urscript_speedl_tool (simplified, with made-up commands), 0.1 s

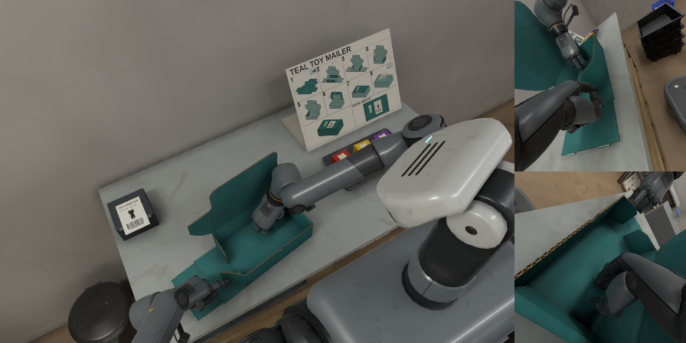R -25 1051 609, 10 93 35, -75 31 -59, 21, tips 16 27 123, 25 63 123, 6 66 125, -13 40 67. L -218 1056 368, 2 100 6, -61 6 -79, 0, tips 34 -82 88, 31 -127 112, 6 -40 65, -13 -37 59. Base. Camera 1074, -5 79 61, 100 7 0

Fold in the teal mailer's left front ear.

right: speedl(in_tool([0.000, 0.000, 0.000, 0.00, 0.00, 0.00]), a=5)
right: rq_move(149)
right: set_thumb([0.000, 0.000, 0.000])
right: set_index([0.000, 0.000, 0.000])
right: set_middle([0.000, 0.000, 0.000])
right: set_ring([0.000, 0.000, 0.000])
left: speedl(in_tool([0.000, 0.000, 0.000, 0.00, 0.00, 0.00]), a=5)
left: rq_move(255)
left: set_thumb([0.000, 0.000, 0.000])
left: set_index([-0.008, -0.014, -0.011])
left: set_middle([0.000, 0.000, 0.000])
left: set_ring([0.000, 0.000, 0.000])
set_base([0.000, 0.000, 0.00])
